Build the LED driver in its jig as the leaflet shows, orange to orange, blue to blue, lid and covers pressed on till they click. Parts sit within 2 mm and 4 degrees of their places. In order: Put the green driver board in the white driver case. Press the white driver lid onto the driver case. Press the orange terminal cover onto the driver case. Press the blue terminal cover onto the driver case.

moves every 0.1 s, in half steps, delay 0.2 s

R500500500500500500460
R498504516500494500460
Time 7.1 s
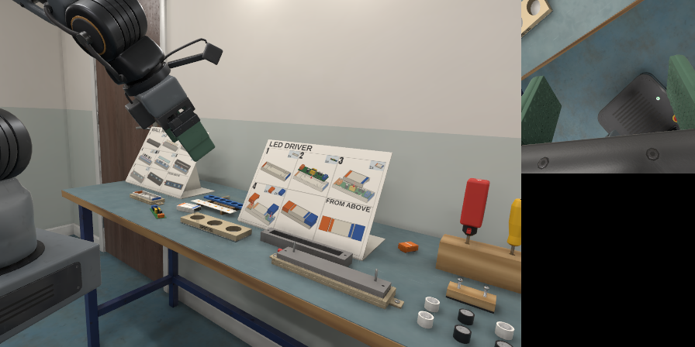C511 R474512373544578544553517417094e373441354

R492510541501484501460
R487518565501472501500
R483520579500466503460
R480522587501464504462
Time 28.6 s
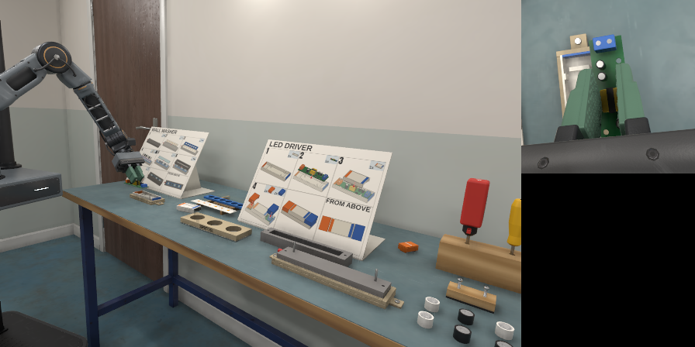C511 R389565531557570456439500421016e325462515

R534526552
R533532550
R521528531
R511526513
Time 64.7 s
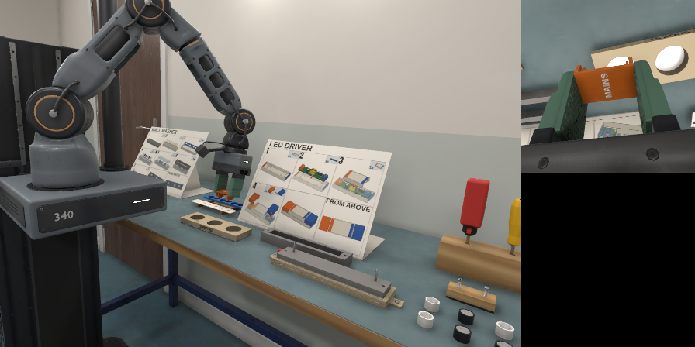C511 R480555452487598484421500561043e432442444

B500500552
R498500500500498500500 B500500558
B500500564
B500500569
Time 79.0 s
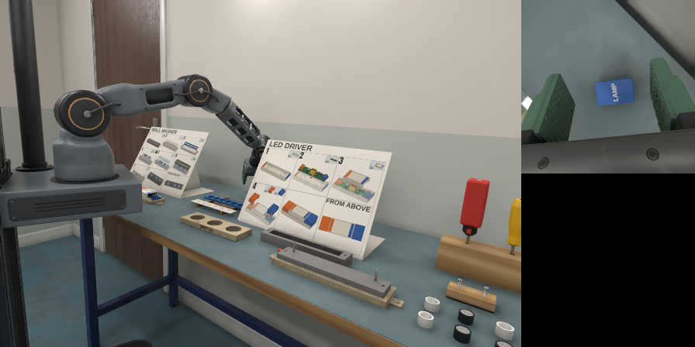C511 R495569568484579559597500526067e447484494

R497524499
R499544498501500502496
R500554500
R502550499500500500493
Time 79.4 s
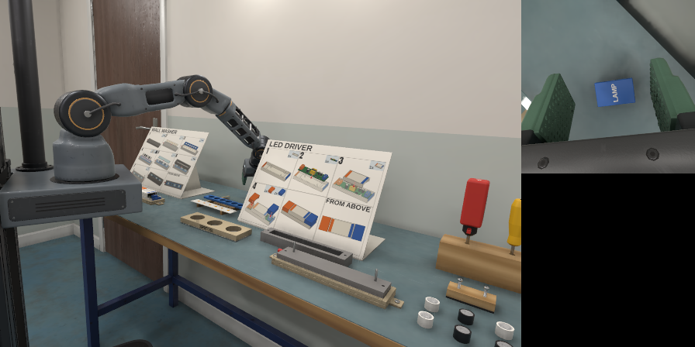C511 R495573568484579559597500526067e447487495

R500538500
R500522500
R500508500
R500502500
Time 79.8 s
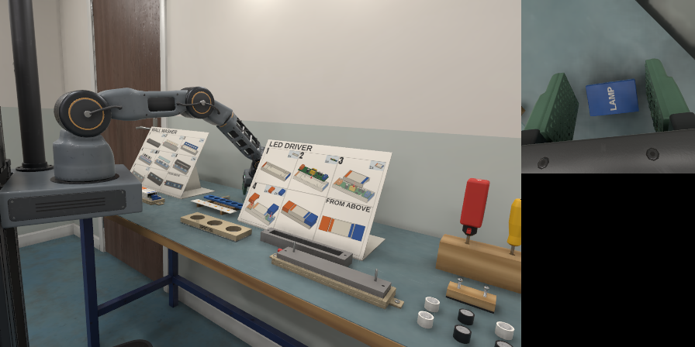C511 R495582568484579559597500526060e448493495

hold
hold
R499502498500502500493
R501502497500502500460
R502502499500500500460
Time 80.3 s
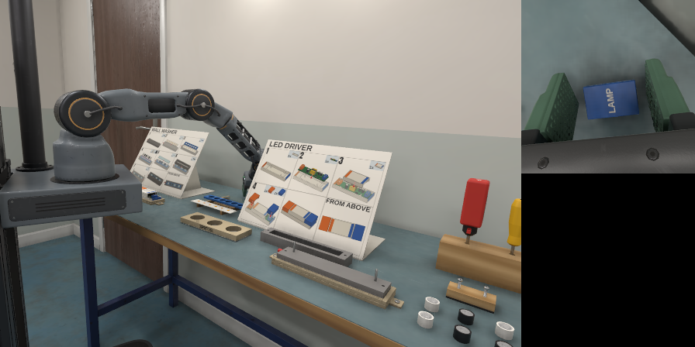C511 R495583568484579559597500526060e448494495

R502500499500500500460
R500500500500500500460
R500498500500500500460
R500500500500500500490
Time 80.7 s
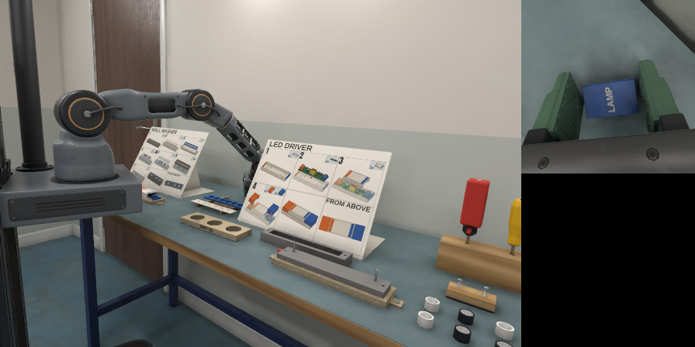C511 R495583568484579559597500525044e448494495

R500498500500500500490
R500484500500500500490
R500466500
R500438500
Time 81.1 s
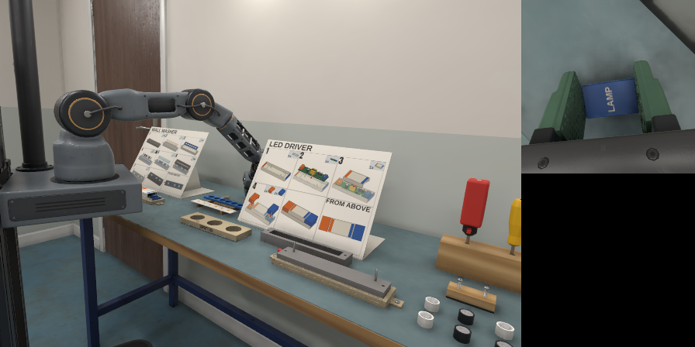C511 R495582568484579560597500525043e448493495

R499424498
R500444500
hold
hold
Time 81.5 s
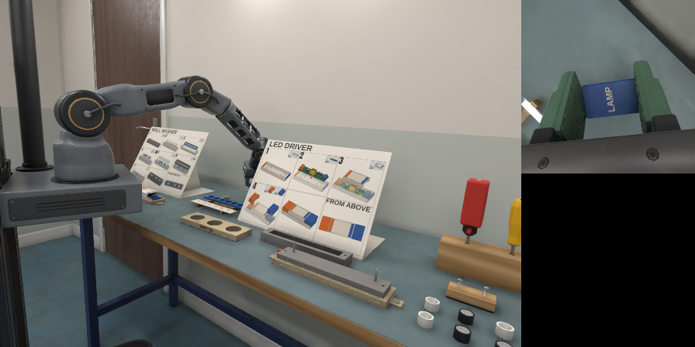C511 R495569568485579560597500525043e446483494

R500500500
hold
R489496497499506503500
R471492492497514507500
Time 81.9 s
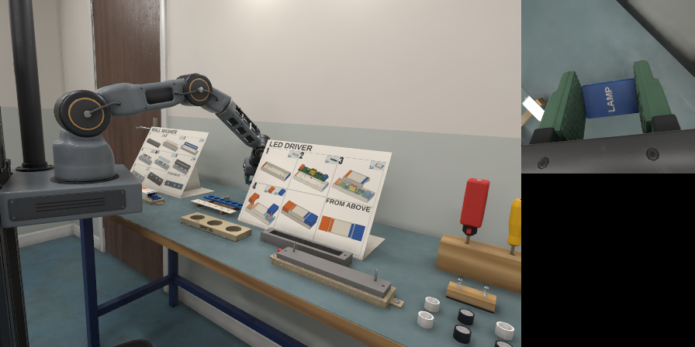C511 R495569568484579559597500525043e446483494

R453484484495522510500
R440480478493528511500
R431478474491530512500
R425478473490532511500
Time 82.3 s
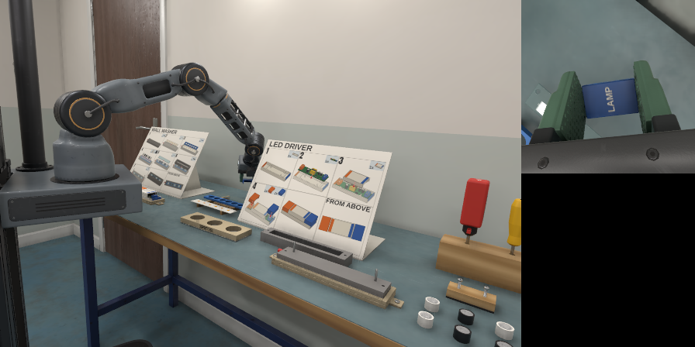C511 R488567566487579559599506513043e444476494

R424476471489534509500
R421476471490534506500
R417474468490534503500
R414474466489534502500
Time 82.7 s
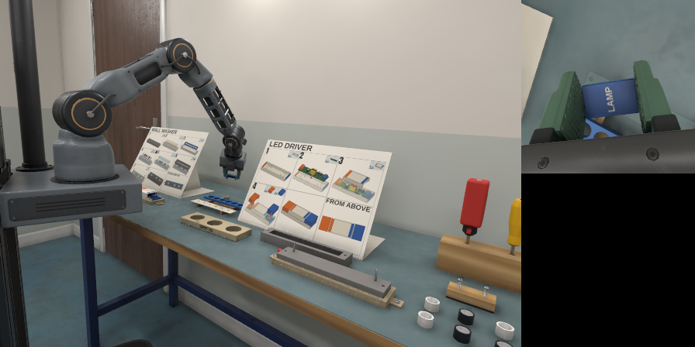C511 R470561560497583556598513485043e431456491

R411472465488532500500
R410472468489532497500
R408472472492530495500
R405474478494526494500
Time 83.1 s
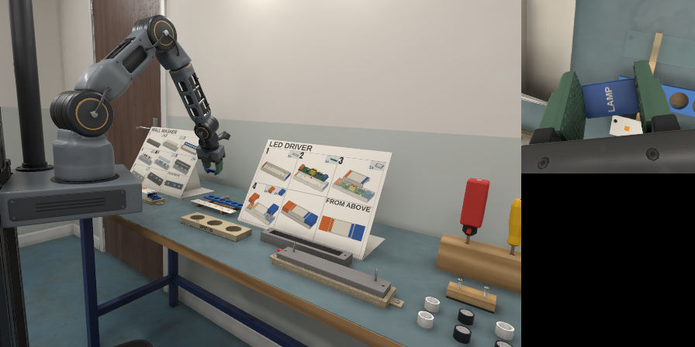C511 R454556553509586550592512463043e420446488

R406476487495520491500
R407480501497518490500
R407482512499516491500
R407484524501516490500
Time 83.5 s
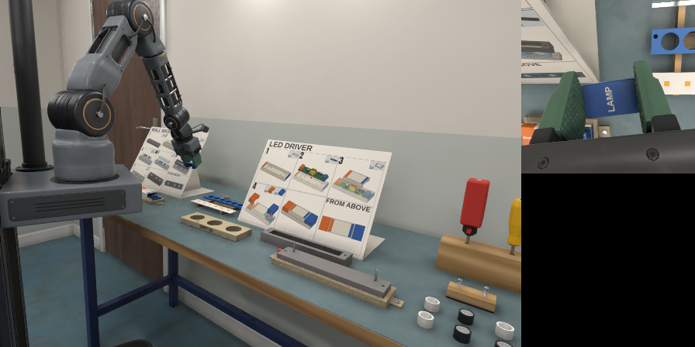C511 R434550550522587543584505447043e405437484

R408484533503516489500
R408484537505516490500
R407484536508516490500
R407484536509518492500
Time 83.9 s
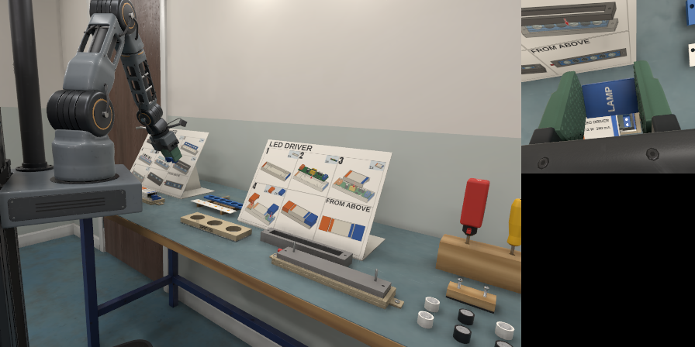C511 R411546557536584541576499435043e390436485

R415484533507518493500
R434488526507516496500
R458492516506510499500
R481498507
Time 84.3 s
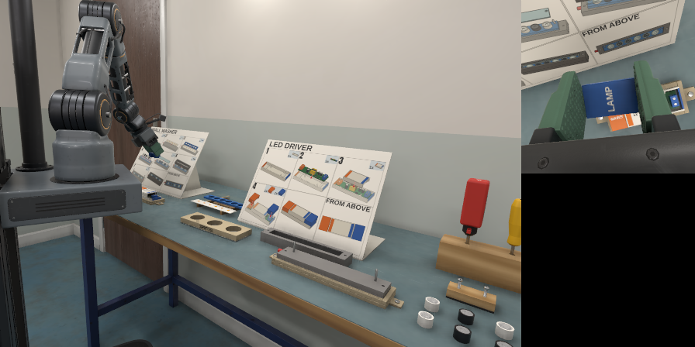C511 R394542564545580540567499426043e380438488

hold
R501498502500500500500
hold
hold
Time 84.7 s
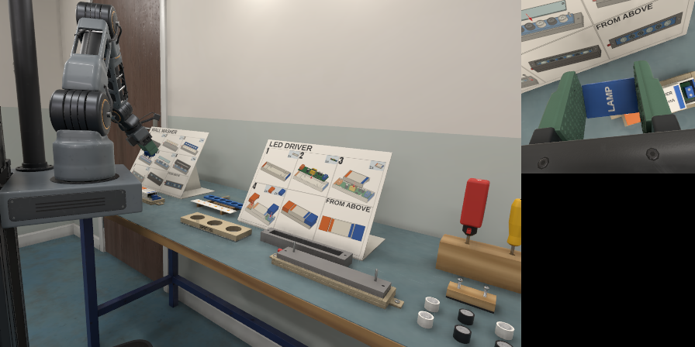C511 R391542565546579540566500425043e379438489

R500500500
R502500499
B500500494
B500500480
B500500462
R503500501 B500500447
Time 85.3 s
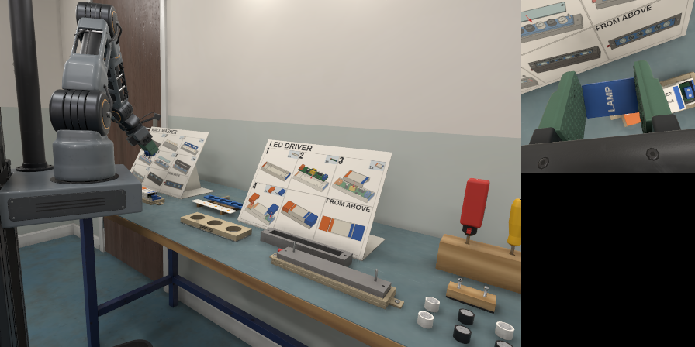C511 R392542564546579540565500424043e379438489

B500500437
R503500500500502500500 B500500431
B500500428
R501500499 B500500428
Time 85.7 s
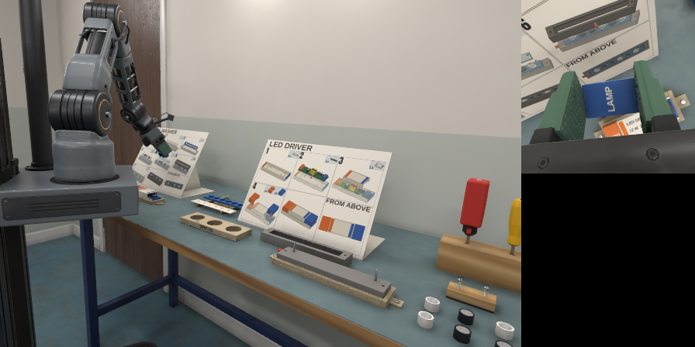C511 R409542561552579533554500416043e386438488

B500500433
B500500441
B500500454
R497500500 B500500468
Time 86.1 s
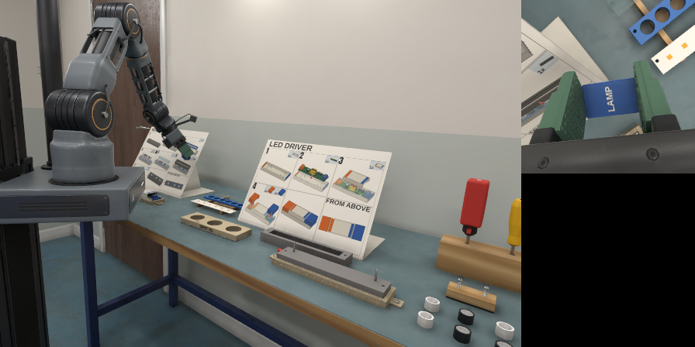C511 R437542549558579520533500406043e398439484

B500500484
B497500494
R499500502 B490500494
B480500487
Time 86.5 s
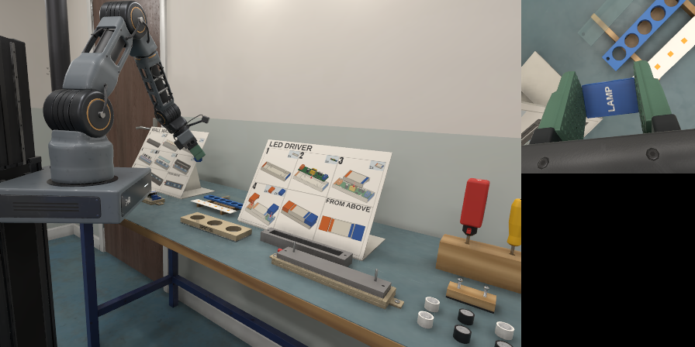C511 R446542544559579515525500403043e400439482

B470501479
B462501473
B454501468
B447502464
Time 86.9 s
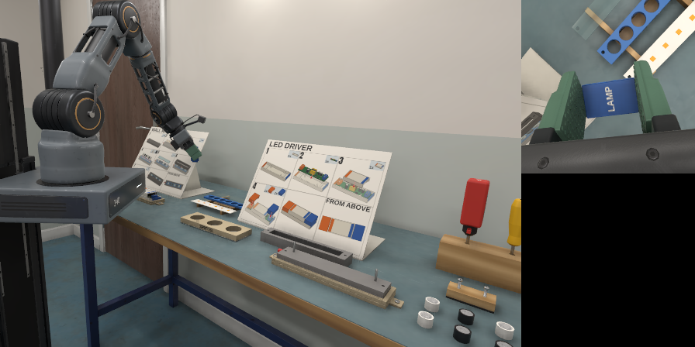C511 R441542540560579513520500402043e391439480

R498498499 B440502458
B436503455
B432503453
R501500498 B430503451
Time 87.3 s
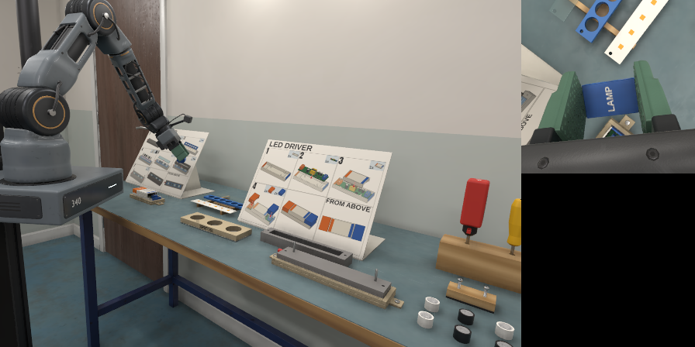C511 R428542531561579506509500400043e371439476

B429503452
R500500500 B430503451
B432503453
B435503455
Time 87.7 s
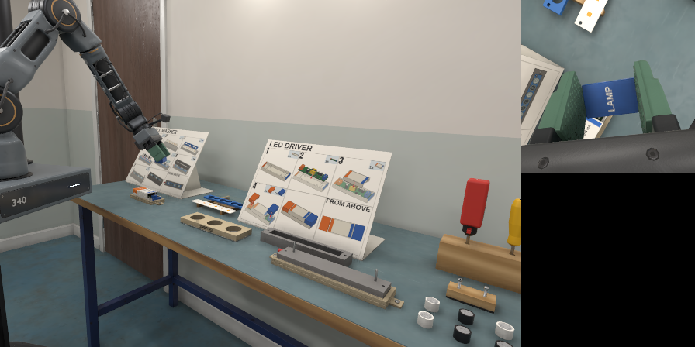C511 R411542521561579497495500400043e347439476

B439503458
B445502463
B453502469
B461501473
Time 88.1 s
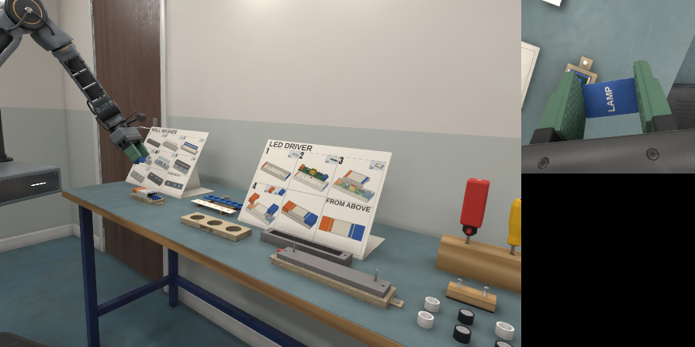C511 R395542514560579489481500402043e326439478

R502500500 B469501479
B478501486
R500500502500498500500 B487501492
hold
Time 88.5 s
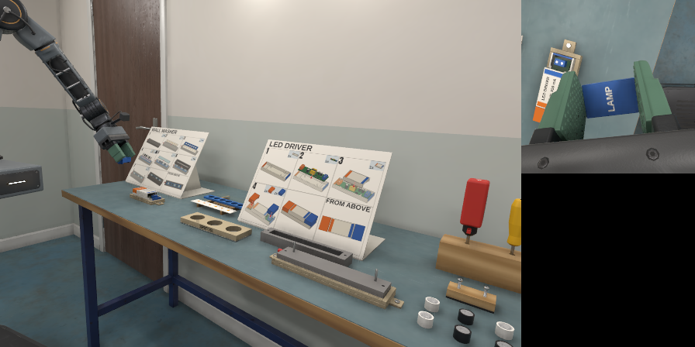C511 R385542512559579484474500403043e315439480

hold
hold
hold
hold
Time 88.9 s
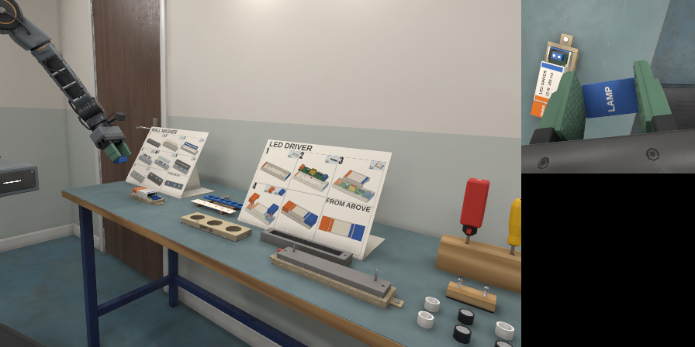C511 R383542512559579484474500403043e314439481

R517510517500508500500 B500500500
R536520536498516498500
R550534548498522498500
R554542553498526498500
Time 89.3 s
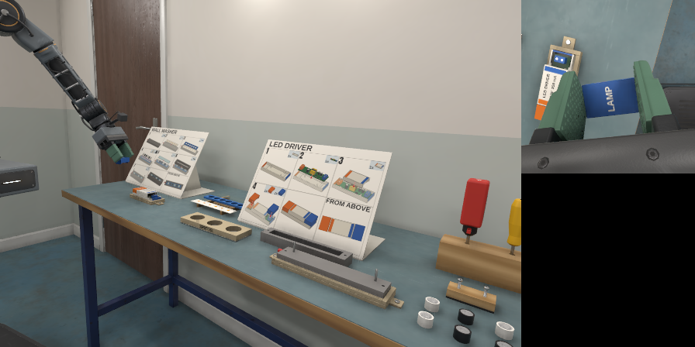C511 R387544516559579481469500405043e317442485

R552552551498528498500
R548558548500526500500
R542560544502526500500
R538560538502524500500
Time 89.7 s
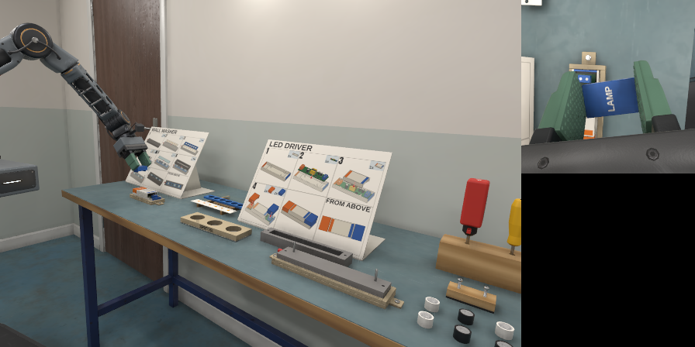C511 R397553525555578469453499412043e325454494

R529550529502520500500
R519538519502514500500
R510538508
R504544502502502500500
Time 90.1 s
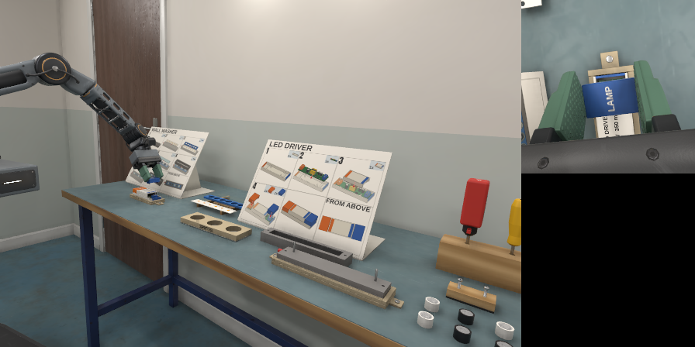C511 R404565533548579462438499421043e333475503

R502532500
hold
hold
hold
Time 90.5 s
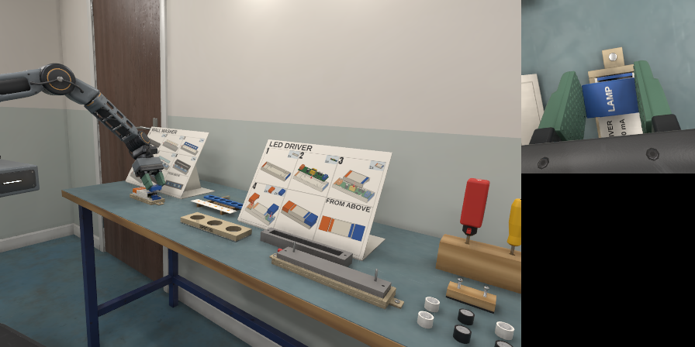C511 R405572533548579462438500422043e334480504

R502506494
R502512490
R502514492
R502514498
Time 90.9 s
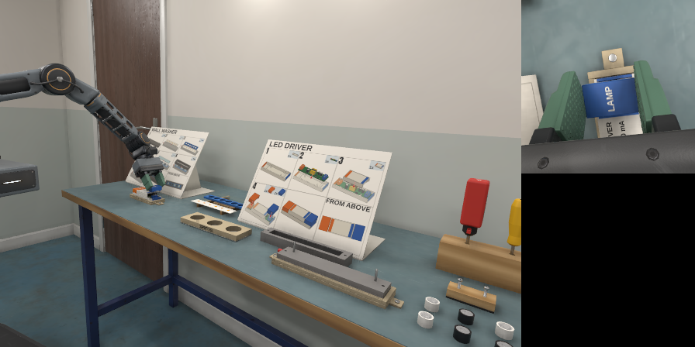C511 R405573532548579462438500422043e335480504

R500514500
R500512500
R500506500
hold
